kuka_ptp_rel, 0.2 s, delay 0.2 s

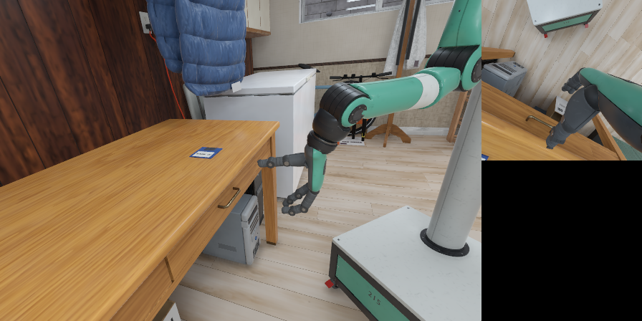R joints -2 3 88 -19 -75 -130, 599 -108 108, 61 -64 -47, -33 34 -88, 119, tips 22 -13 152, 30 125 155, 5 130 154. Camera 875 359 434, -32 -85 -41, -92 39 -9

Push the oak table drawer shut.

END
